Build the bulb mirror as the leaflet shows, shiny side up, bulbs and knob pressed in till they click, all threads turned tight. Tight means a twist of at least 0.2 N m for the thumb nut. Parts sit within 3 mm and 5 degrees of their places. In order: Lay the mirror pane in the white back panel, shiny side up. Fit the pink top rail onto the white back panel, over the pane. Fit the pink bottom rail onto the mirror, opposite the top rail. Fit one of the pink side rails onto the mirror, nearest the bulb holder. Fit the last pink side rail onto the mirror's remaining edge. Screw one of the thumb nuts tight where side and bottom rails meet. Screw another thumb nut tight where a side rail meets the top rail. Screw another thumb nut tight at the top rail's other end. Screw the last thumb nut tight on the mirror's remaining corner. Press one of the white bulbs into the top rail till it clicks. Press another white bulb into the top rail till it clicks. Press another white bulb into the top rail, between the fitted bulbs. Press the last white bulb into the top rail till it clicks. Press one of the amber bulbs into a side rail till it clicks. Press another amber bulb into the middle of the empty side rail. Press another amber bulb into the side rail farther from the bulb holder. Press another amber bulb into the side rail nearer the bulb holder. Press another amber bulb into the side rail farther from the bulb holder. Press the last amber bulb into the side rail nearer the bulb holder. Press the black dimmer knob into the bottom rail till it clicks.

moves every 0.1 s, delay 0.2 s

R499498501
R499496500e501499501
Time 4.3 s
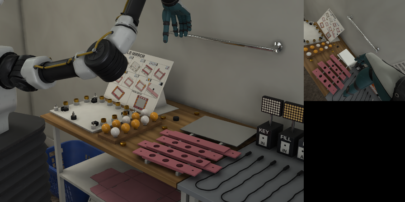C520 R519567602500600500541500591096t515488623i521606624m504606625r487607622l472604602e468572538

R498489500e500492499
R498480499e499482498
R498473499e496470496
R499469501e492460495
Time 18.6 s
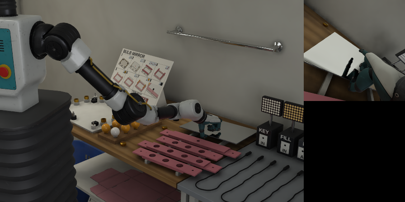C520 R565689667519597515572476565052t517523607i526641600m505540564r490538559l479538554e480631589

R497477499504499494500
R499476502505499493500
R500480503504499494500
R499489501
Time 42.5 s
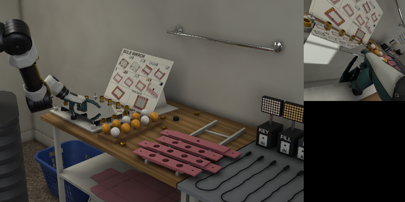C520 R414691730516599502596484522047t516530609i516640598m507545563r490543556l479542551e387638644

R498500498
R499499498
hold
hold
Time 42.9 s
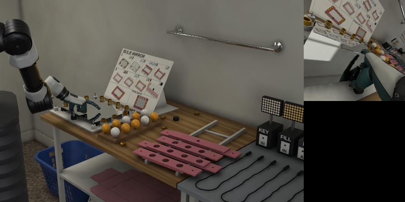C520 R414692730514599503597486522046t516532609i516640598m507545563r490543556l479542551e388639643

hold
hold
hold
hold
R495498497
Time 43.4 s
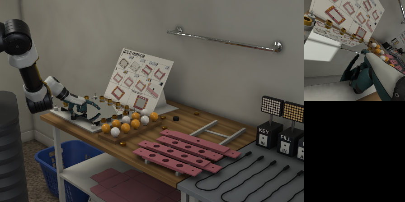C520 R414692730514599503597486522046t517532609i516640598m507545563r490543556l479542551e388639643

R490498496
R487498496
R487497496
R487493496
R489486497
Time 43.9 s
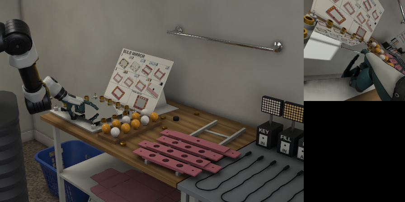C520 R411692729514599503597486522045t516532609i516640598m507545563r490543556l479542551e386639642

R491476498
R493467498i505500502
R494462498i507500503
R496465497i507499503
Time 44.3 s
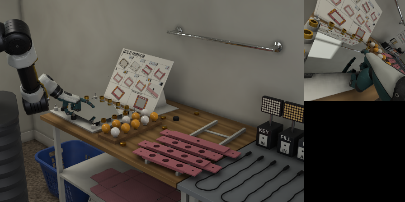C520 R406686728514599503597486522046t516532609i516640598m507545563r490543556l479542551e384640641

R497476498i505500501
Ri503500500
hold
hold
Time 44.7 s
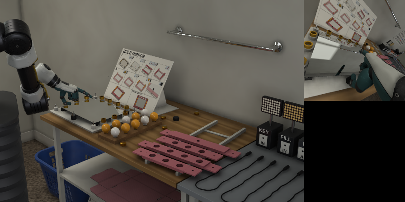C520 R405675728514599503597486522045t516532609i524640601m507545563r490543556l479542551e384639641

Rt499499501i500498502m500500501
Rt500492508i500493508m500496511r500500501
Rt498477515i499483515m498506540r500498502l500499501
Rt500467514i499474519m499540559r500499504l501498503
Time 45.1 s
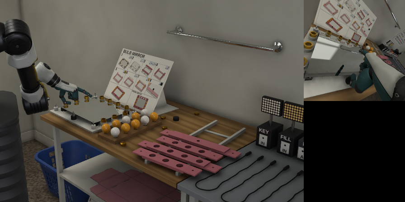C520 R405675728514599503597486522046t516530611i525638603m507544565r490543556l479542551e384639641

Rt500468507i499474516m499557550r500498507l500498504
Rt501479500i499483509m501556523r500499505l500498504
Rt500489498i499490504m502530503l500499503
Rt500494498m501514499r500500502
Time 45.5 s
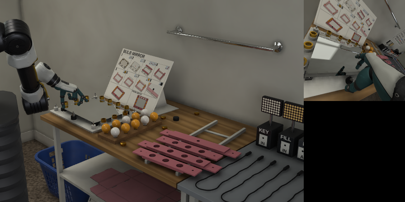C520 R405675728514599503597486522087t515497625i524612622m505585625r490541561l479540554e384639641

Rt500496499r500500502l500500502
Rr500500502
Rr500500502l500500502
hold
Rl501500502
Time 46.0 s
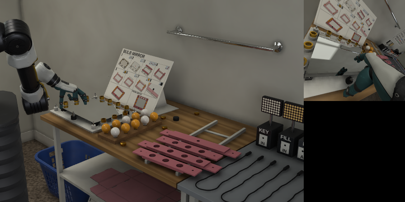C520 R405675728514599503597486522096t515488623i524606624m506606625r490540565l478539558e384639641

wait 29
R501495500500497500500t500516501i500485501m500489500
R504492502500492500500t500517501i500483501m500488500
R508491506499484501500t500515501m500488500
R512493509498477501500t500512500i500489500m500488500
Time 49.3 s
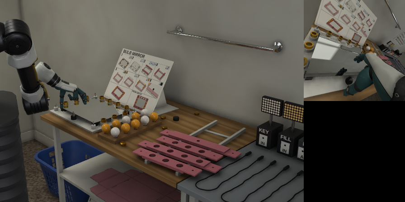C520 R405674728514599503596486525089t515495624i524598625m506601625r490540566l479539559e384639641

R515494511498472502500i500494500m500488500
R516496512498469502500t500503500i500498500m500498500
R516497513498469502500t500512499i500495500m500497500r500500499l500500499
R516497513498468501500t500501500i500498500m500497500r500500501l500500501
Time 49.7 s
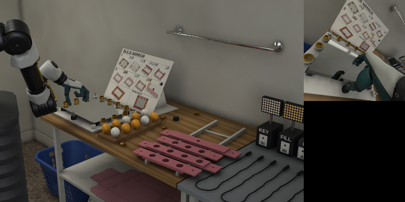C520 R410672732510599504583489554059t515510624i524584625m506586625r490540566l479539559e393641638

R516497513498468502500t500508499i500495500m500494499r500500499l500500499
R516498513498468502500t500495500i500501500m500497500r500500501l500500501
R516498513498469502500
R516498513498469502500
